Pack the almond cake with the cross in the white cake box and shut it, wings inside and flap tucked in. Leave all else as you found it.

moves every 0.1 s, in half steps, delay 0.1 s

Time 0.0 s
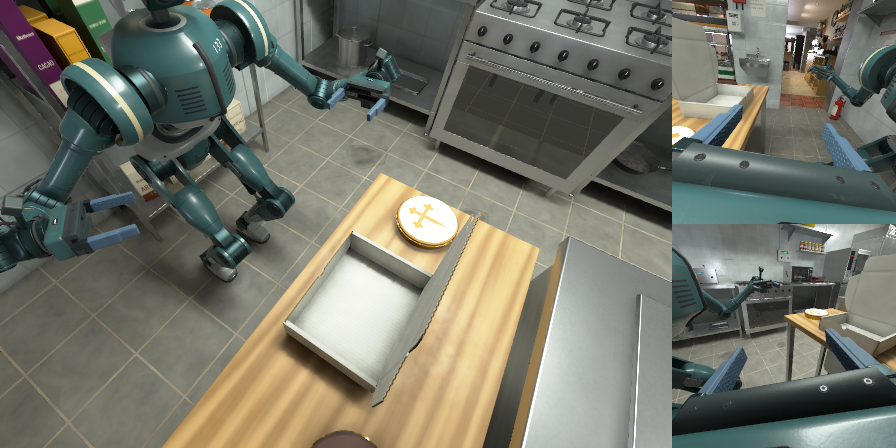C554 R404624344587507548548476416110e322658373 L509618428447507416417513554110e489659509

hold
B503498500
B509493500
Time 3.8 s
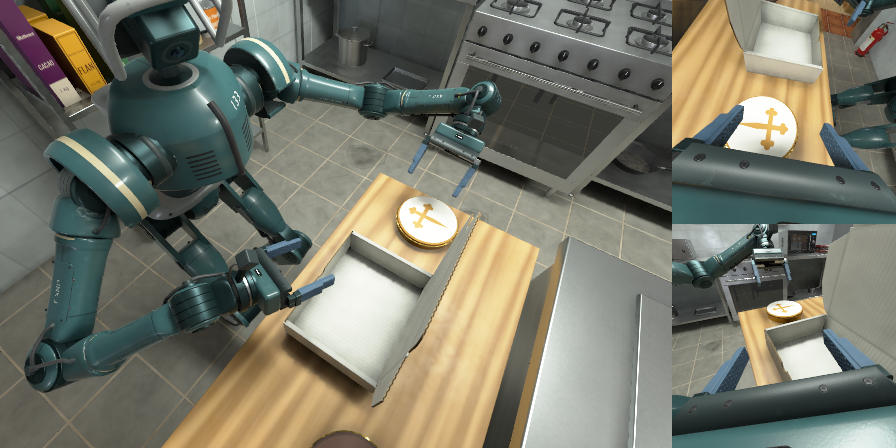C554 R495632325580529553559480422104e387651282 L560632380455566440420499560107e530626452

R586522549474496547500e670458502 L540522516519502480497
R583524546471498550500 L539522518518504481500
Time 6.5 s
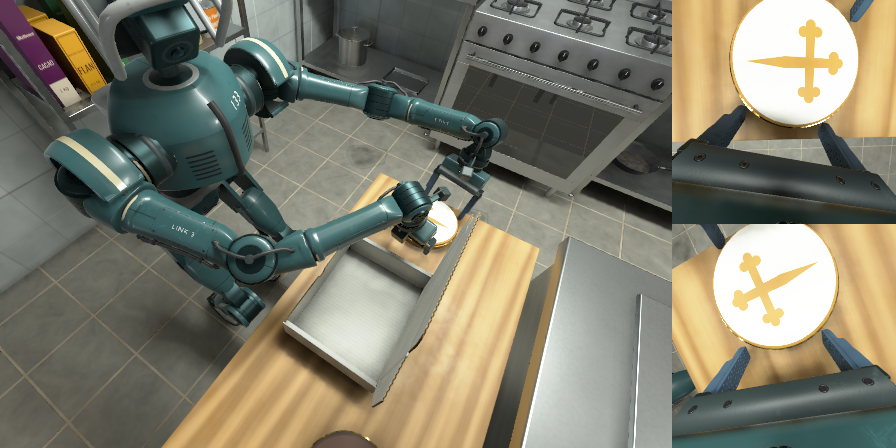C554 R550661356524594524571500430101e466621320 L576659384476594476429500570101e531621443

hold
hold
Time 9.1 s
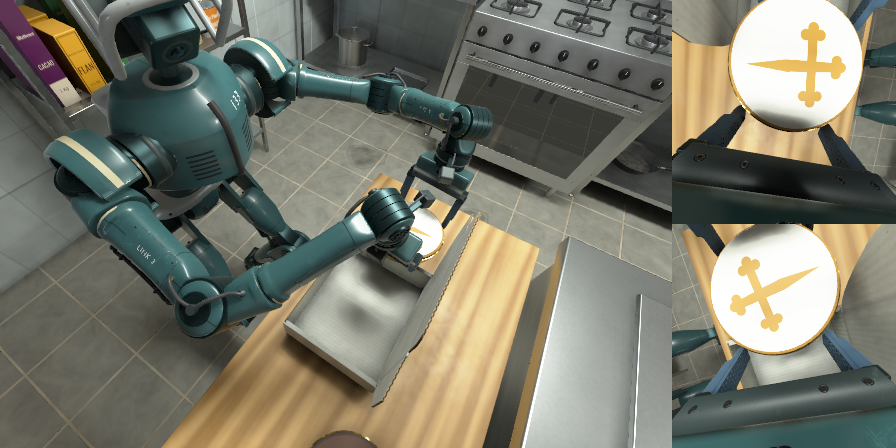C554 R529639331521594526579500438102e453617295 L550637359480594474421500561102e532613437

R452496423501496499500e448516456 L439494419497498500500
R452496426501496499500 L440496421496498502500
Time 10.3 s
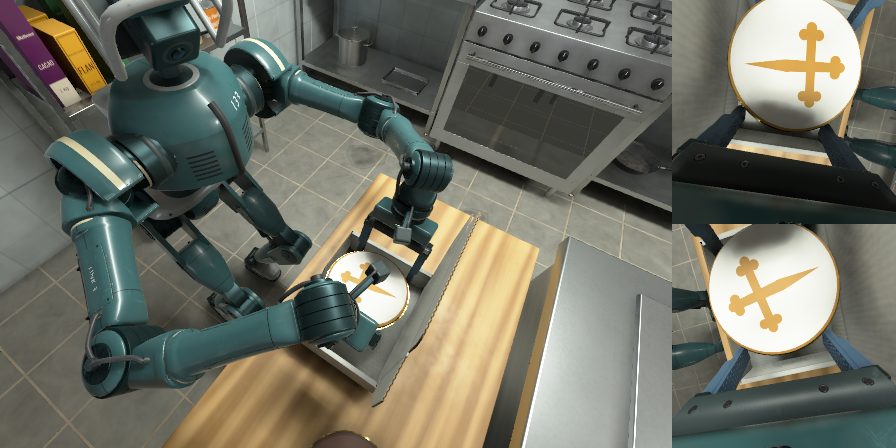C554 R508638297519594527582500443102e430617277 L527637327481594473418500557102e526610411

R510538501501498499500 L500538494
R511552503 L500552494
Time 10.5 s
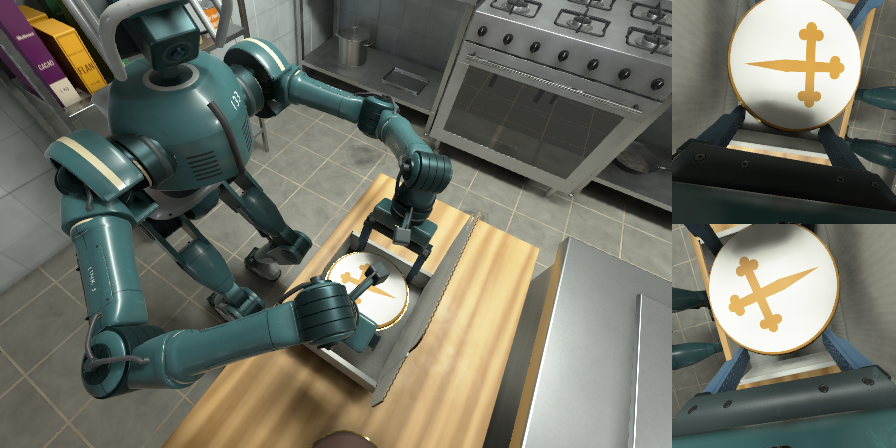C554 R508640297519594527582500443102e429618277 L527638327481594473417500556102e526611411

R509558503 L497556494
R504558504 L493558496
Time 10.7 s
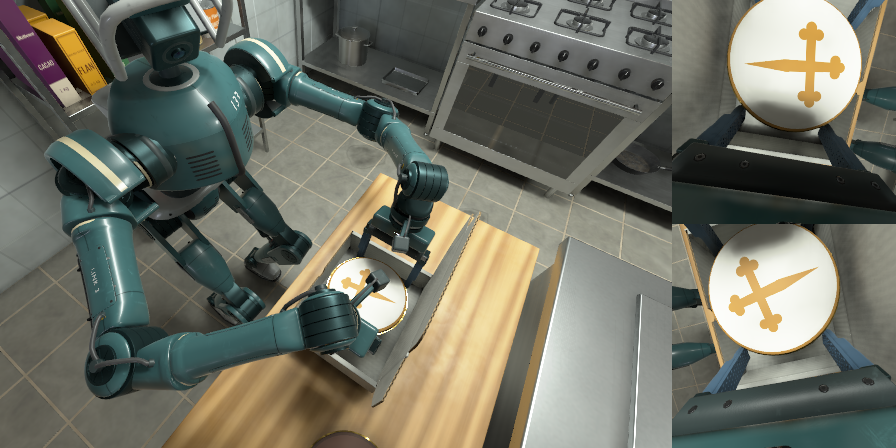C554 R509646297518594527583500444102e429620277 L528644327482594473417500556102e526614412

R504554504 L493556496
R504544504 L493544496
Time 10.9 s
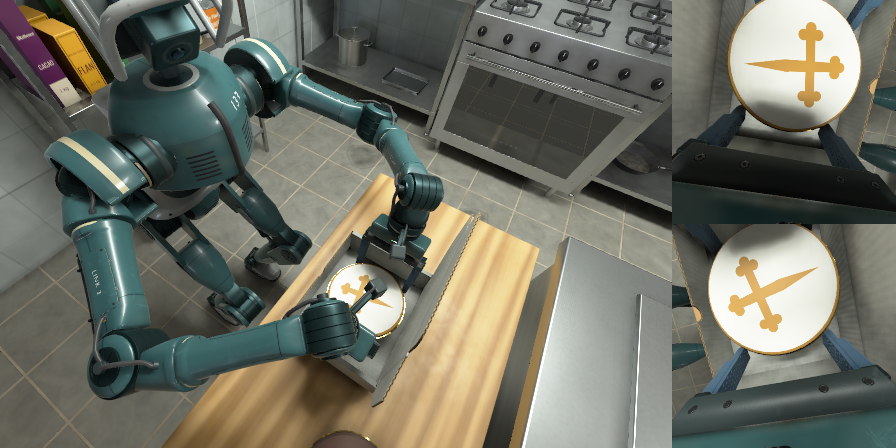C554 R509652297518594527583500444102e428623277 L528651327482594473417500556102e526618413

R504530504 L493528496
R504518504 L494516494
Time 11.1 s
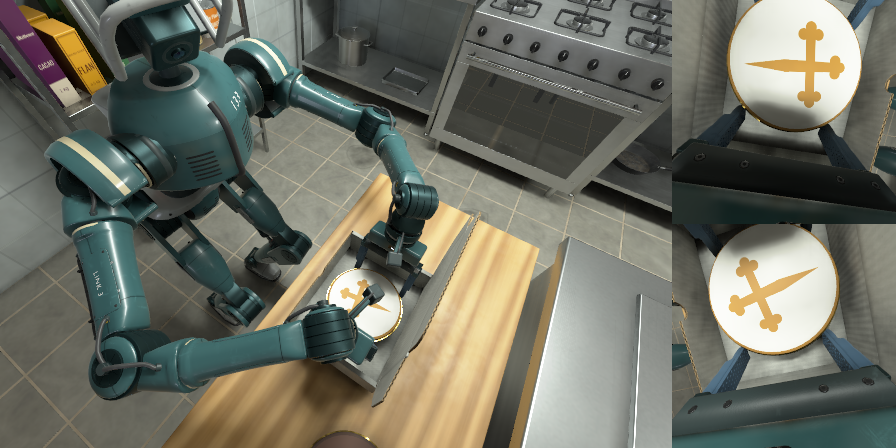C554 R509658297518594528583500444102e427626277 L528656327482594473417500555102e526621414

R504512504 L494512494
L493506496
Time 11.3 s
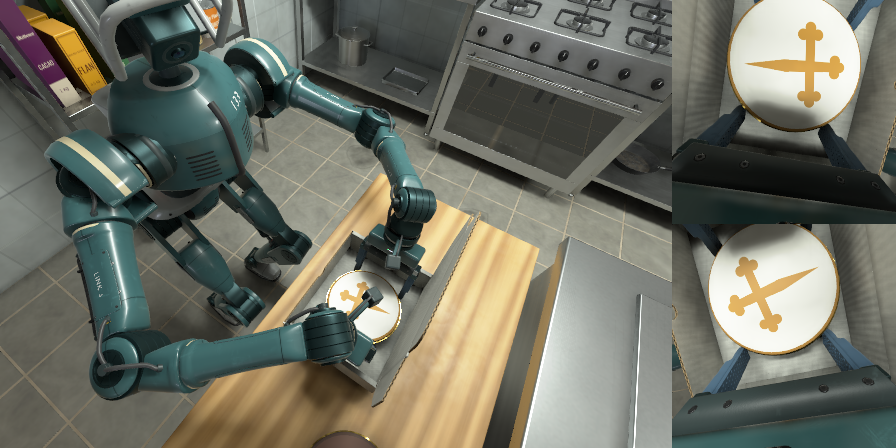C554 R509660297518594527583500444102e427627277 L528658327482594472417500556102e526622414

hold
hold
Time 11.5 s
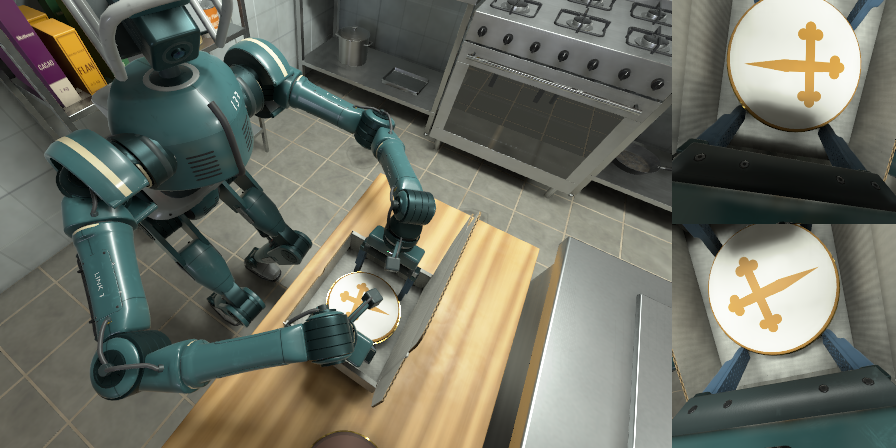C554 R509661297518595527583500444102e426627277 L528659327482594473417500556102e526622414

R504498504
hold
R501498501 L497498500
R498494496 L500494503
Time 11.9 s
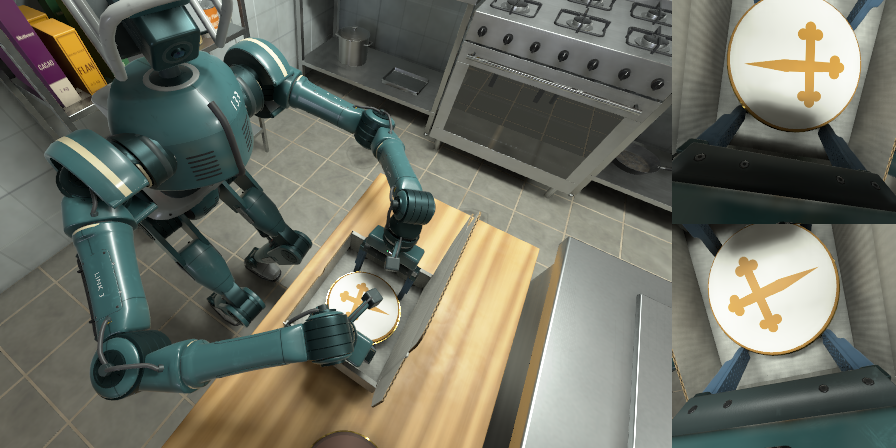C554 R509661297518595527583500444102e426627277 L528659327482594472417500555102e526622414

R496482490 L502482507
R493466487 L506466511499500501500
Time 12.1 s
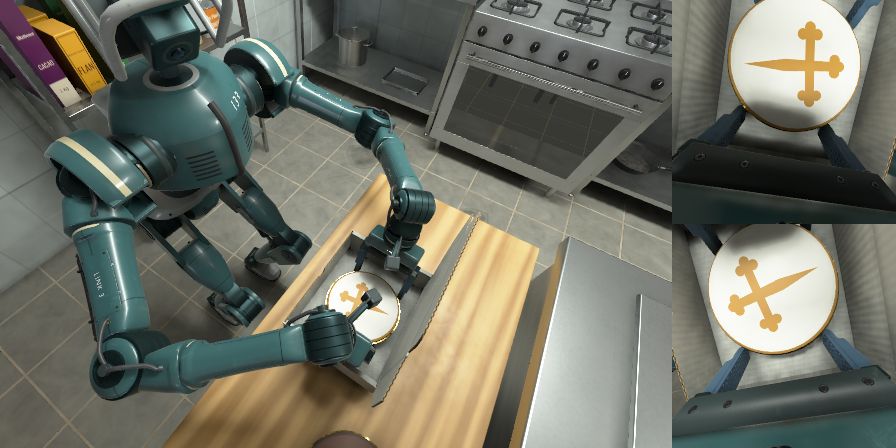C554 R508661296518594528583500445101e426627277 L528659327481594472417500556101e526622415

R488442483 L513442518
R484422476501500499493 L518422525500500500493
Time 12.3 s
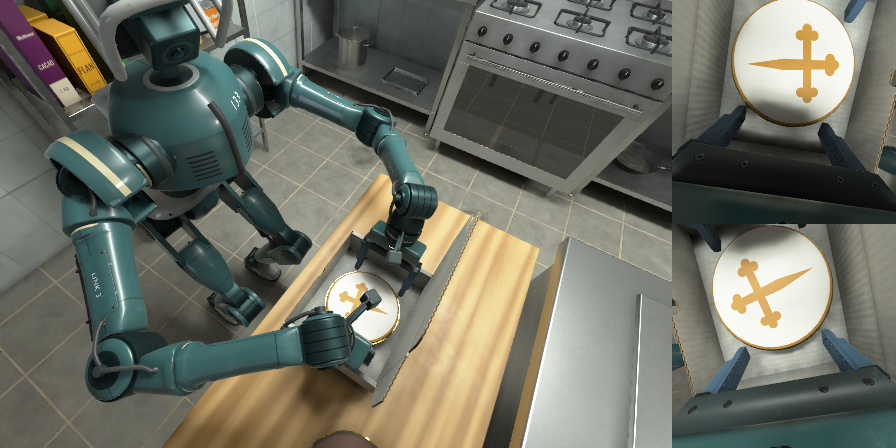C554 R508657295519594528583500444101e426625276 L528655328481594472417500556101e527621416

R484410468500500497500 L522412529497500500500
R484406462498500496476 L529416533494500500475
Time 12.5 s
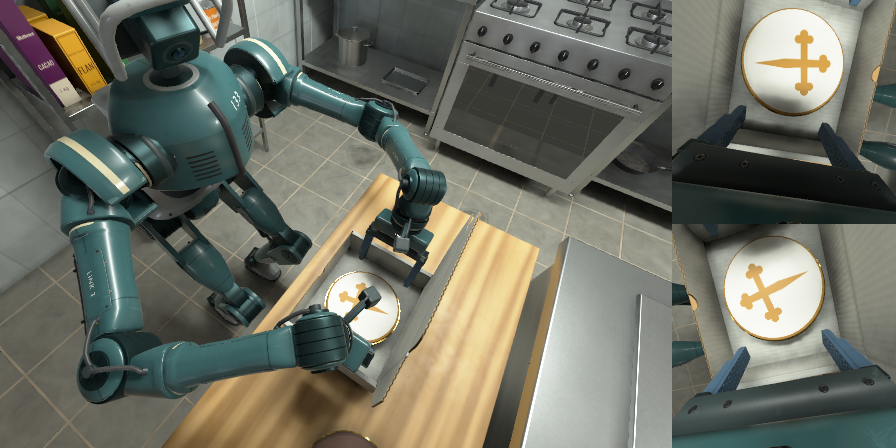C554 R506649293519594528583500444100e425622275 L530647331481594471417500556101e528617417

R485404458497498494500 L538422536490500499500
R488406455497498492472e491444492 L542430537486500497460
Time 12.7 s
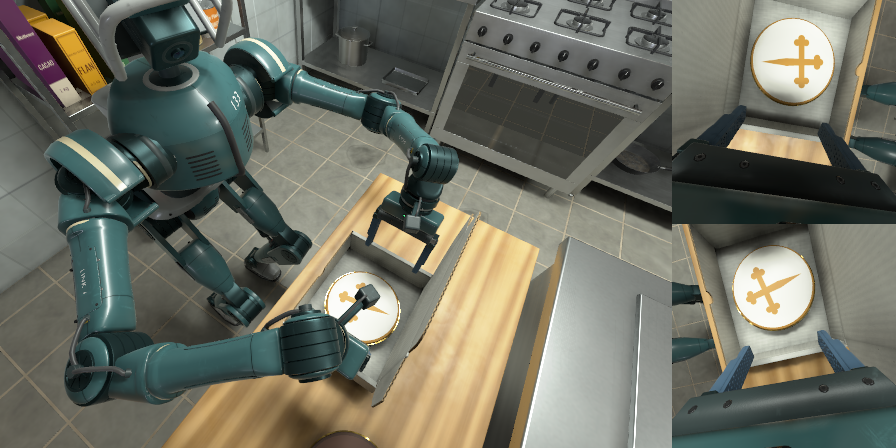C554 R504638288521594528583498444085e425617274 L533637335481593469417502556101e529612420

R489406454496498490500e489438492 L545434540486500497460
R489408454496498490471e490432496 L545434540486502497460
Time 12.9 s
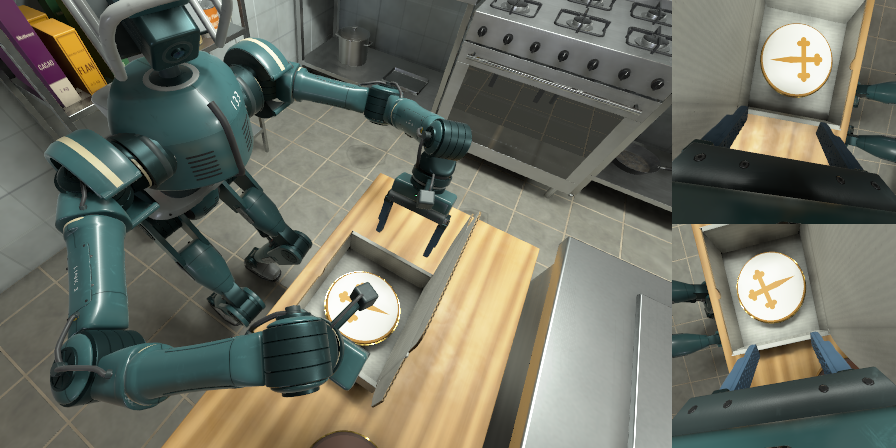C554 R503628283524593527583495445067e424611273 L538630339482592464417506556092e531610425

R495410453496498490500e496434502 L546434536484500496460
R505416452496500490482e507442510 L551440527484500499460
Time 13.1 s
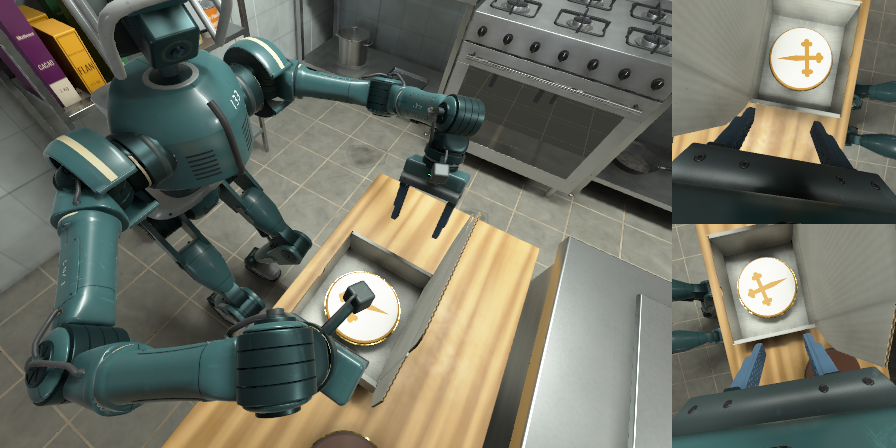C554 R502617278527593526583491446049e423603273 L543622344483590459418510556074e532607429

R529434453497500489500e529448519 L560452504484500499467
R551456455497498489500 L563468480486500497475
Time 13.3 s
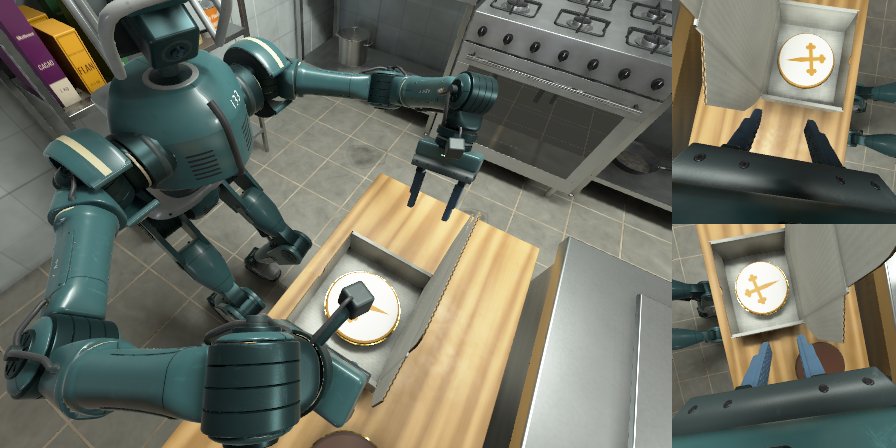C554 R502607273531592524583486446032e423596274 L548615347484587454418514555056e532605432

R560478463496498490500 L557484463489500497500
R556492473 L549494461491500497500
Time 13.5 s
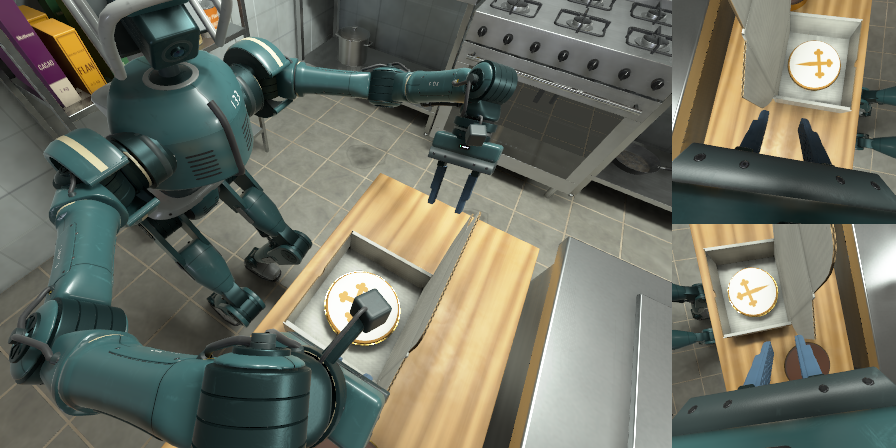C554 R507602267535591524583482447031e429591277 L555611345484584449418517554038e532602429

R536500485497500497500 L529498475
hold
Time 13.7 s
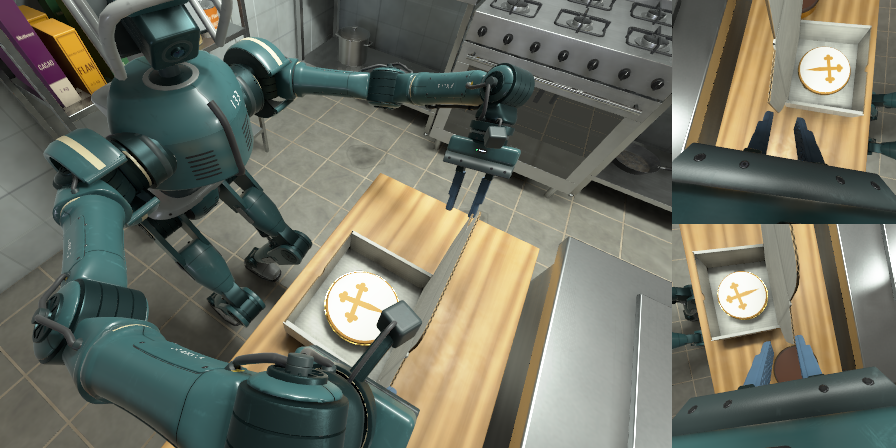C554 R513601264537590523583480447031e435588281 L561610341484583446418520554031e530600424

hold
hold
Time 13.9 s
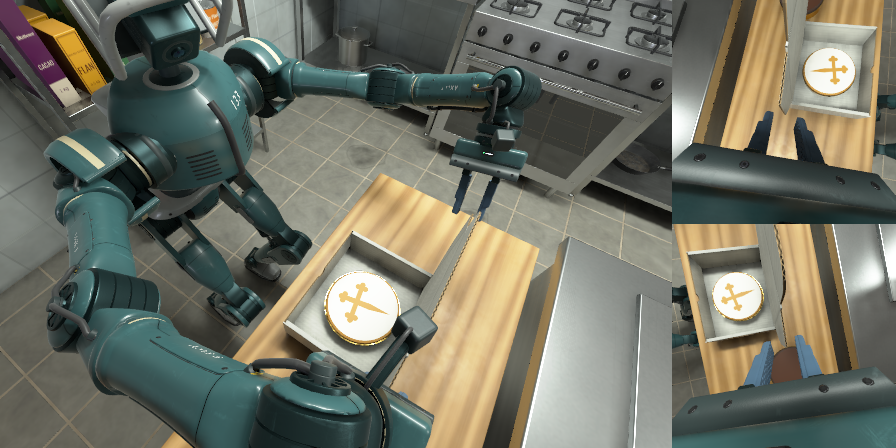C554 R515601264537590522582479447031e436587283 L562610340485582445418520553031e530599422

L500502500
hold
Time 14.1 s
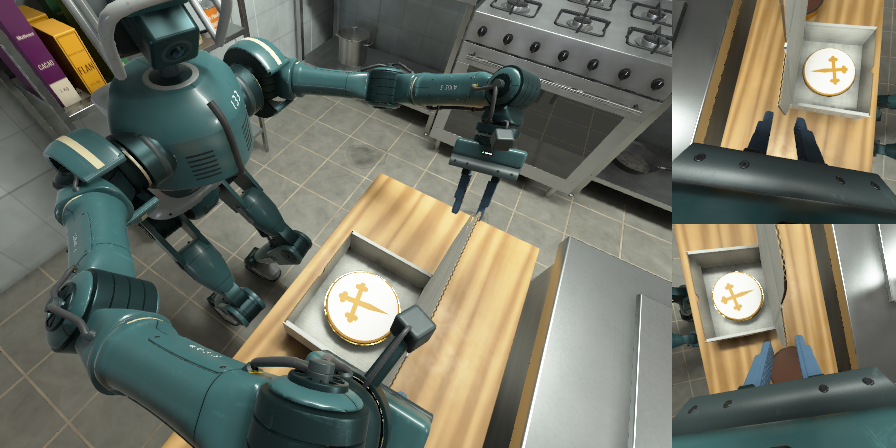C554 R515601264537590522582479447031e436587283 L562610340485582445418520553031e530599423

R501506501 L497506494
R503516503 L495514487
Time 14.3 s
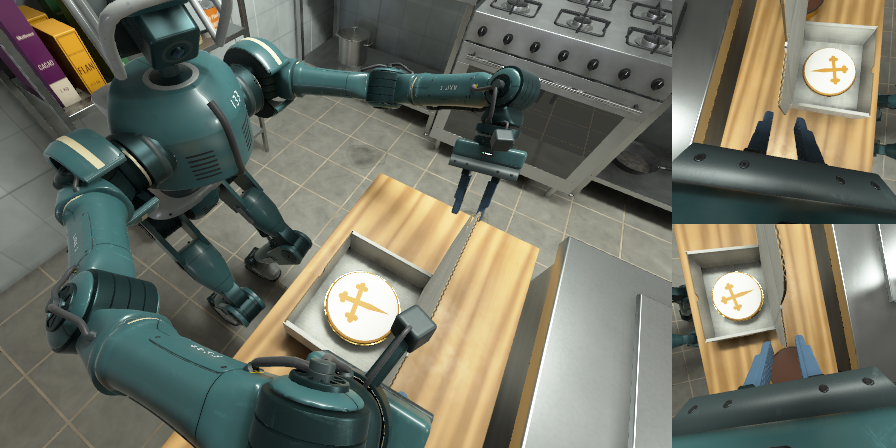C554 R515601264537590522582479447031e436587283 L562610340485583445418520553031e530599423

R504522501 L493522482
R504522501499502501500 L492522479501498499500
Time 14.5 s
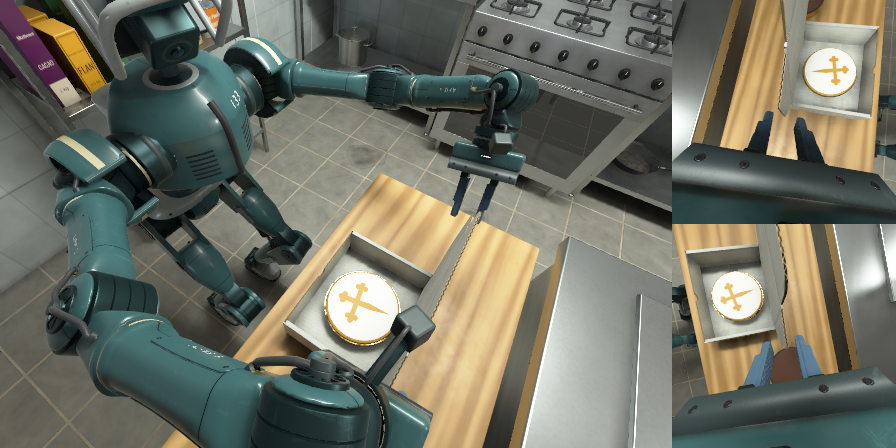C554 R515603264537590522582479447031e436588282 L562612339485583446418520553031e530600422

R504522504499502501494 L493520482500498497494
R504518504 L494516486
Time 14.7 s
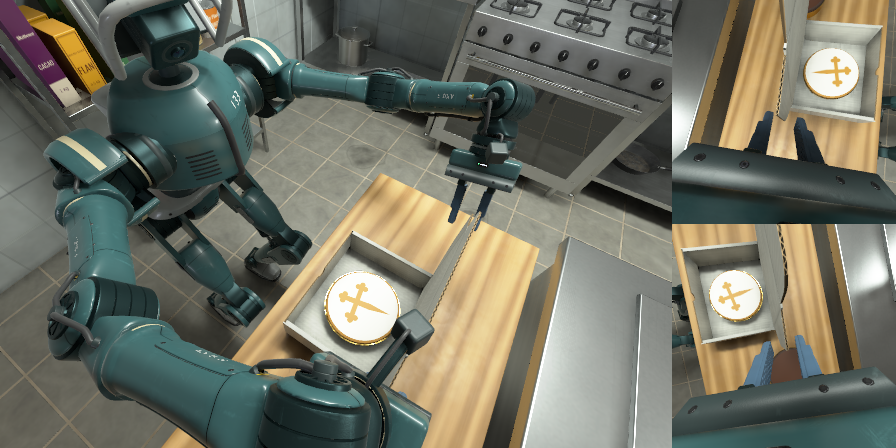C554 R516605264537590521582479447031e435590281 L561614336486583446418520553031e530601421

R506516503 L495514487
R507514504500500500494 L494514486500500500494
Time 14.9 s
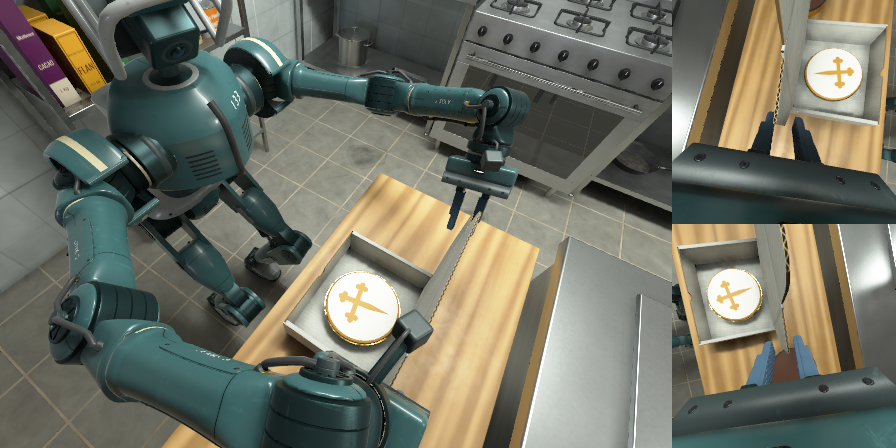C554 R516607264537591521582479447027e435591281 L560616335487583446418521553025e530602421

R500512506 L491512492
R489506509500498500494 L487506502500500500494
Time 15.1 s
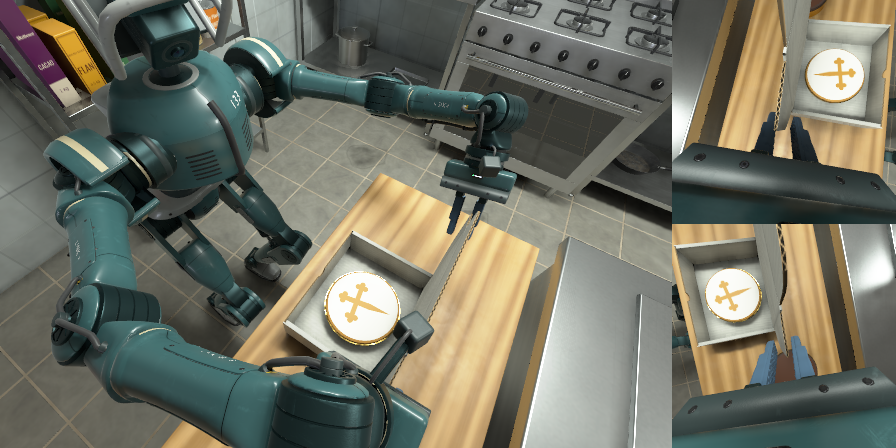C554 R517609265537591521582479447021e435592281 L560617333487583445418521553020e529603420

R480502512 L485502507
R478502515500500500496 L485502510500500500496
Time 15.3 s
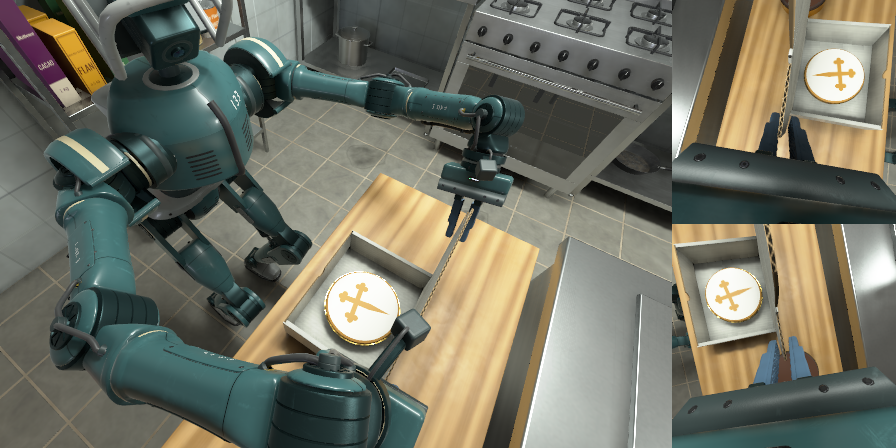C554 R516610266537591521582479447013e434593279 L558619333487583446418521553013e530604421

R475504515503508500500 L482502510500492503500
R473504516506522500497 L480504512497478506497
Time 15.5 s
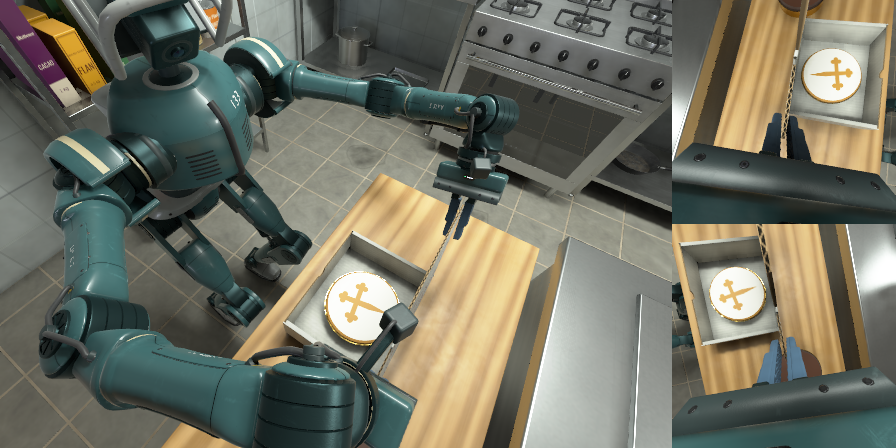C554 R514610267537591521582479447009e431595277 L557619334487583446418521552009e530605423

R475506518507536498500 L478504512492464506500
R481504517507546496497 L480502509489456503497
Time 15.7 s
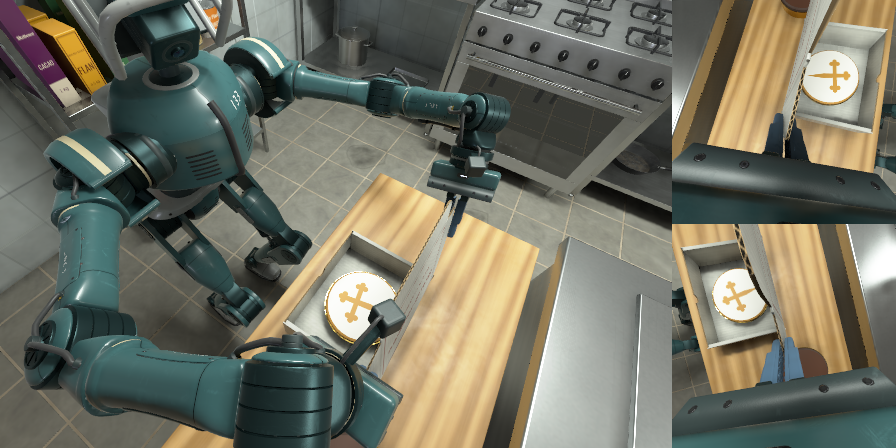C554 R511611269538590521580480443005e426597275 L555619335488583445415520548005e531607426

R483504517507550496500 L480502506489452503500e504528540
R486504514507552496500 L480502503489450503500e502522530
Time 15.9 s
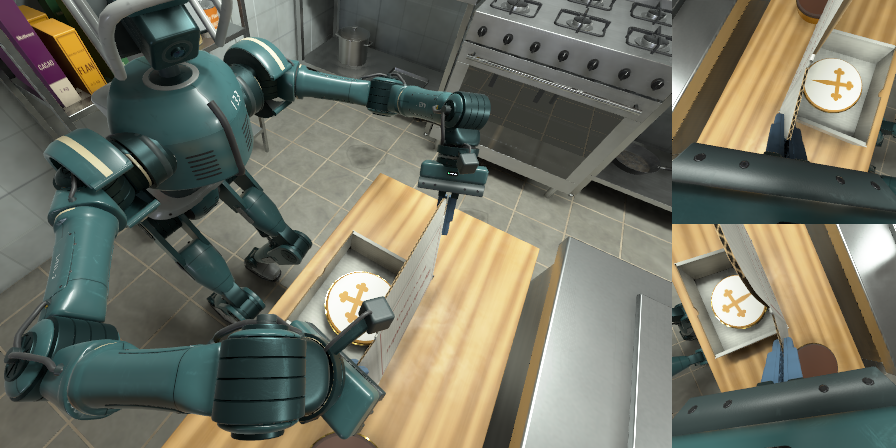C554 R508611271543589515566480428002e421600272 L552620337498580440407520530003e532610432

R490504516506550497504 L482502502489452503504
R490504516507552498500 L482502499487450505500
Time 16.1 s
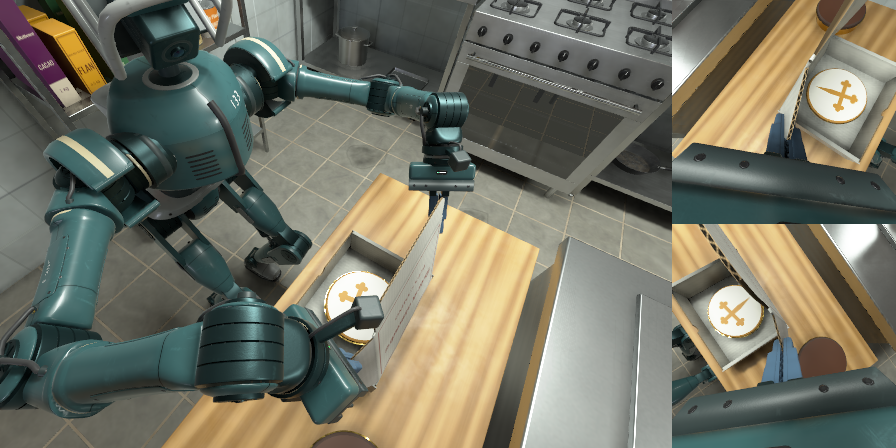C554 R507612273548587509551481416002e416601271 L550620337508578438402519511002e532613436

R492506517508552500500 L480500498489450503500
R493506519510552498500 L482500496489450503500
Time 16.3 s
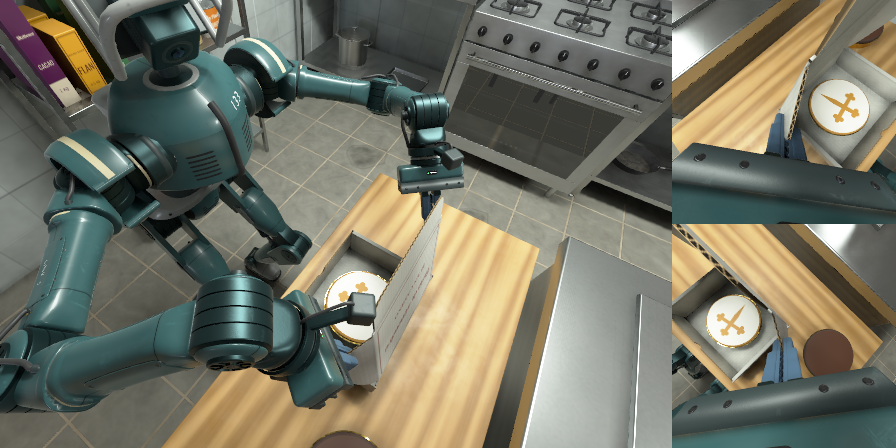C554 R506612275550586502533482407002e414602270 L548621337519576438402517491002e532614438

R495504520510552498500 L481500493487450505500
R498506520510550498500 L483500492489452503500
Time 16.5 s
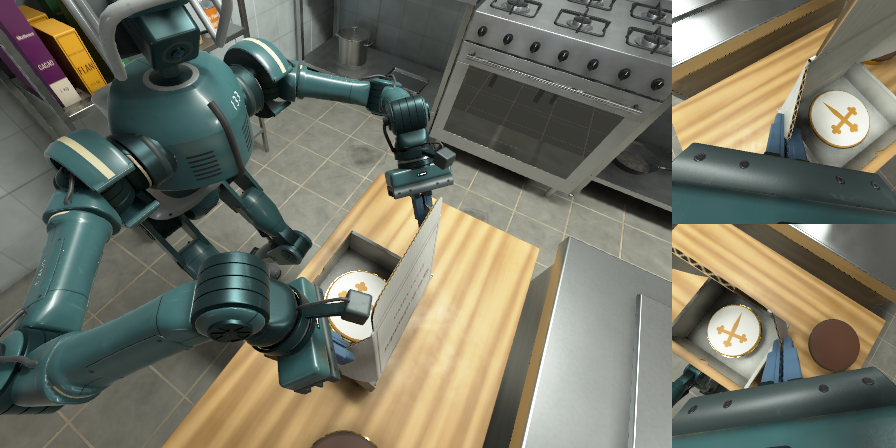C554 R505612277551586494514485402002e413602270 L546621337530574440405515471003e532614437

R500506520510550498500 L483500492489452503500
R499506521511550497500 L483500489487452502500
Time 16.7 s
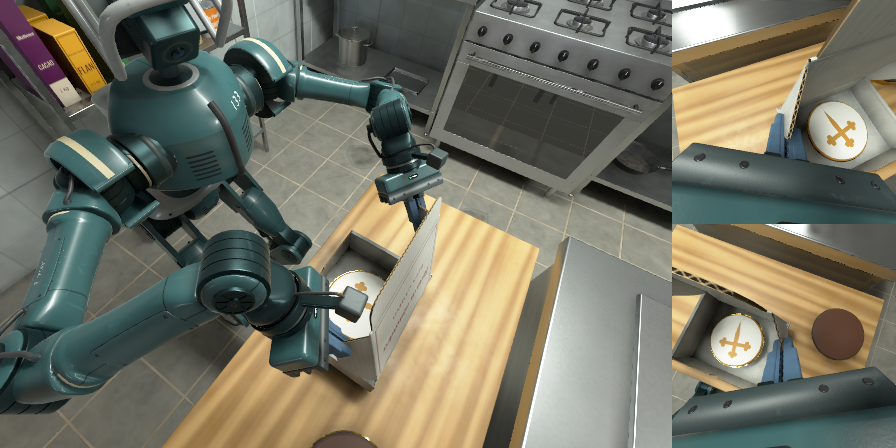C554 R505613278551585489500487401002e413602270 L545621337537573442410512458003e532614434

R499506521510548496500 L483500489486452500500
R499508521511548494500 L481500488486452500500
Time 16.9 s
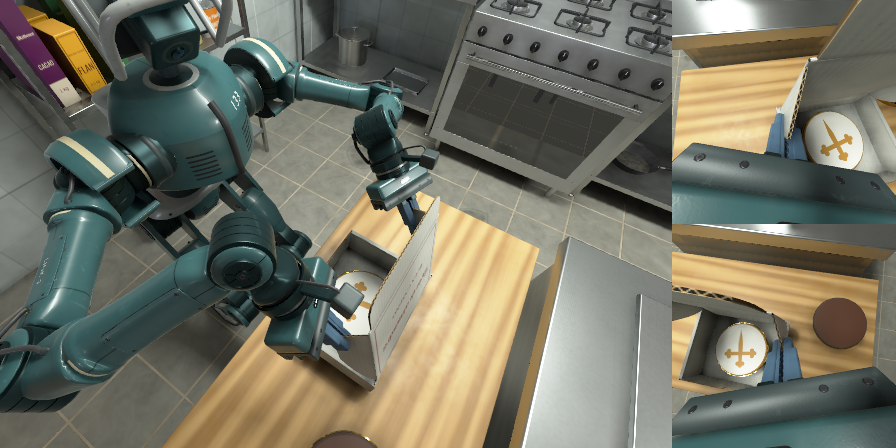C554 R505613280550584482480491402002e414601270 L543622336546571447420508441003e532614430

R493514524510544490500 L479506491483458495500e492494462
R484524529502534483500 L474512498477466484500e495488479
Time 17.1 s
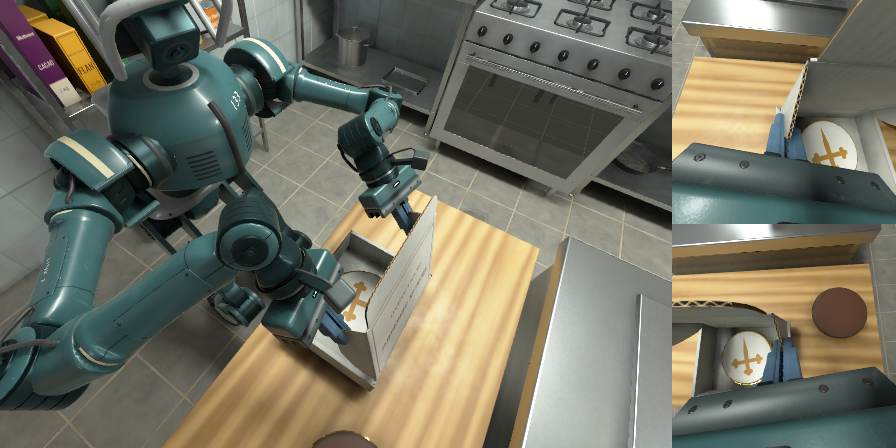C554 R505613283549583474458496409002e416601271 L541622335557568455436503424003e530614425

R475534529497522477500 L473520505477478475500e501482499
R471540525490508476500 L475526509480492472500e505478513
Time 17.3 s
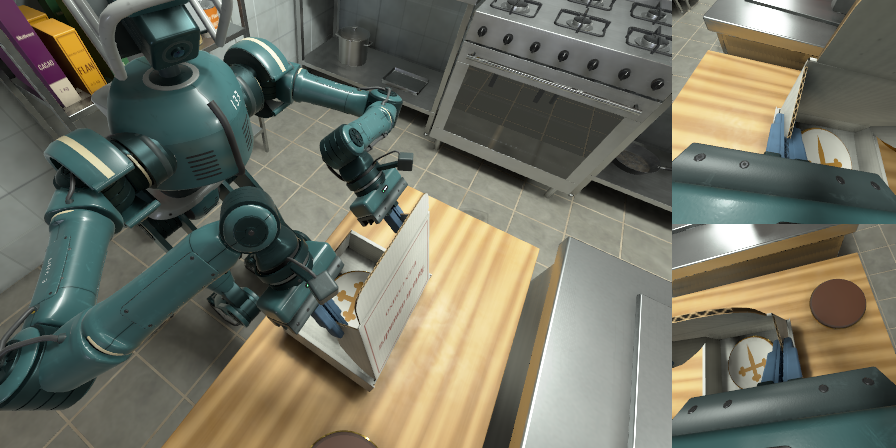C554 R503615286551579466445500416002e415602271 L538624335567561458447499415003e530613423

R468546522485500475500e474516495 L475530512481502468500e506476517
R469548518484496476500e445532491 L476532510484504468500e504468507
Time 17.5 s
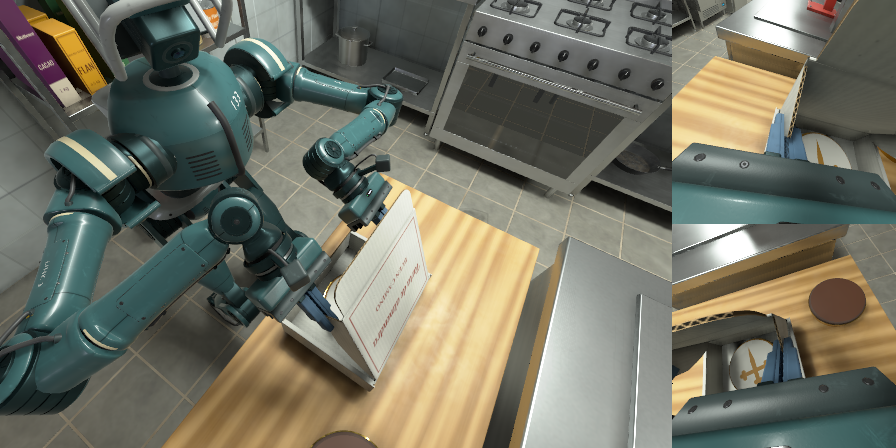C554 R499619289558571460442502419002e411605269 L535626336575549456451497413003e531611424

R473550516484494476500 L476534508485506469500e497430489
R480544512485496481500 L482532505490506476500e481386462
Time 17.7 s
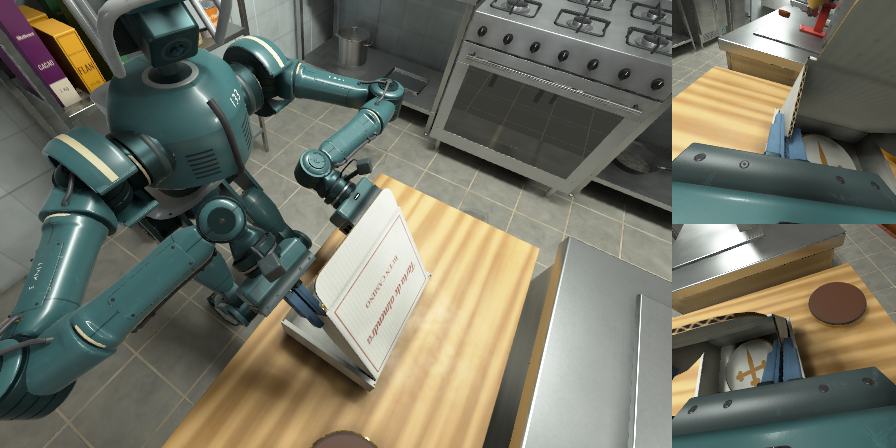C554 R496623291565561456443502418002e405608268 L533630338581535452450497414003e531608426

R489532509490496487500 L492522503494504483500e475390459
R496518504 L497510500e484440479
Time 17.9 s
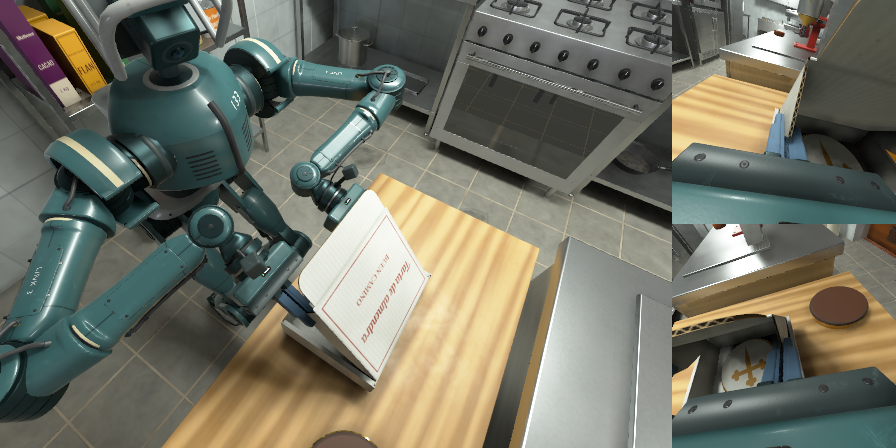C554 R493627292571552453444502417002e400613268 L531633339583523449449498414003e529596422

R501510501501498501500
hold
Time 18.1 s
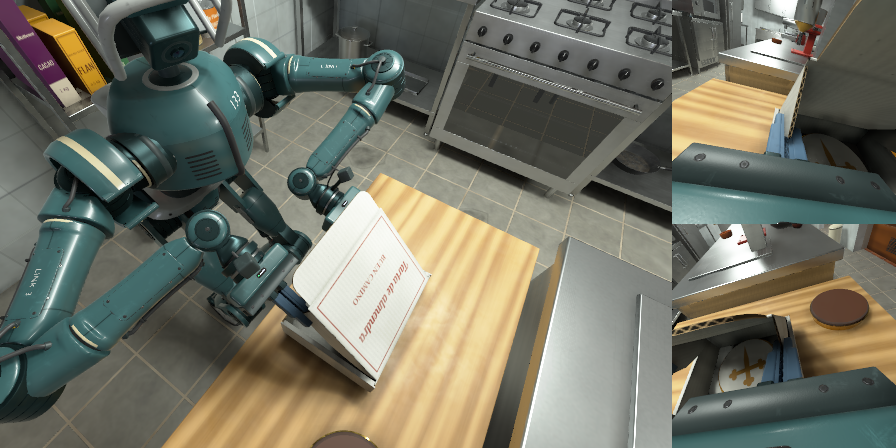C554 R492628293573548452445501417002e399614268 L530634339584519449448498415003e527590419

hold
R503506500502498504520
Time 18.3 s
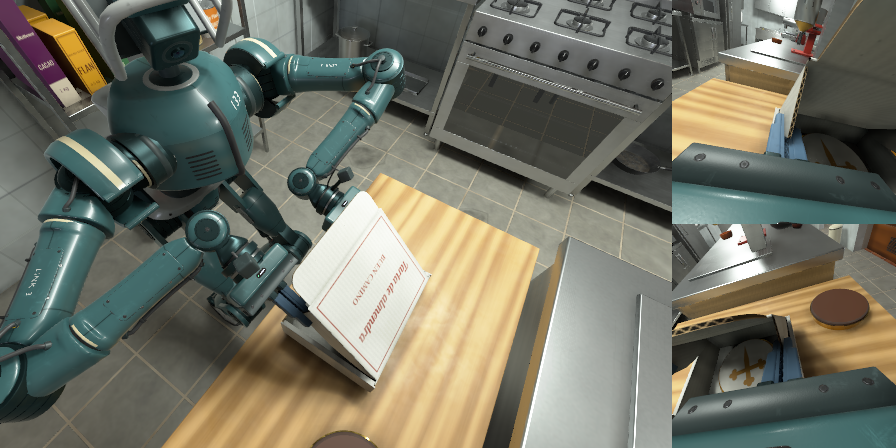C554 R492629293573548452445502417002e399614268 L530634339584520449448498415002e527589419

hold
R503504500
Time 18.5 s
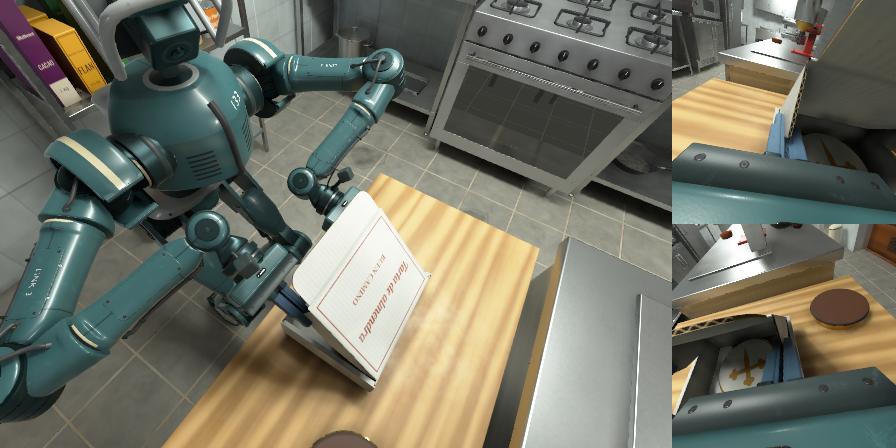C554 R492629293573549452445501417006e399614268 L530634339584520449448498415002e527589419

R501502499501500501500
hold
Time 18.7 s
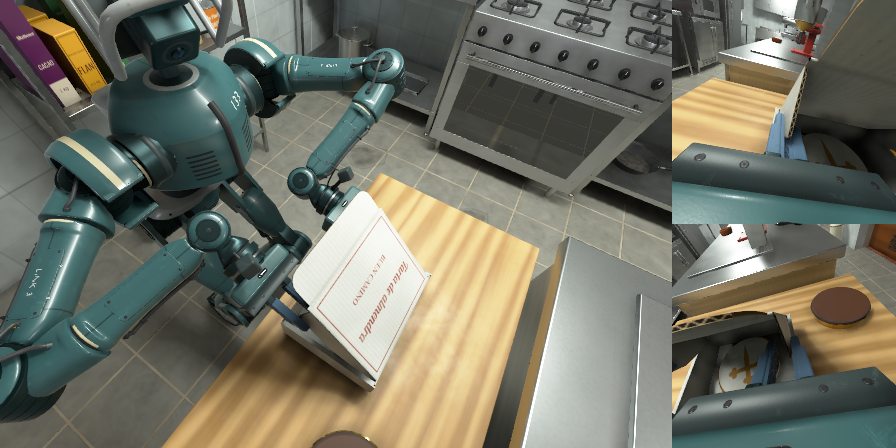C554 R492629293573549453445501416020e399614268 L530634339583520449448498415002e527589419

hold
R487494505502500504500
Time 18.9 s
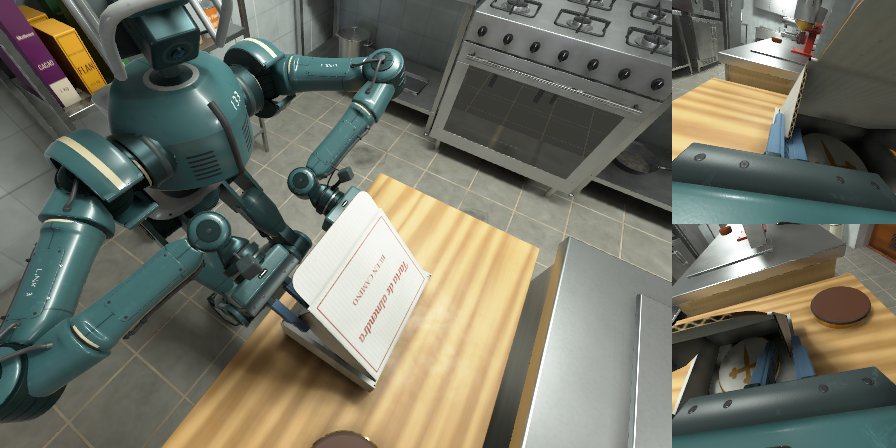C554 R493629293573550453445501416022e399614268 L530634339583520449448498415002e527589419

R468486513504498510500
R453480508506498514500 L501502499
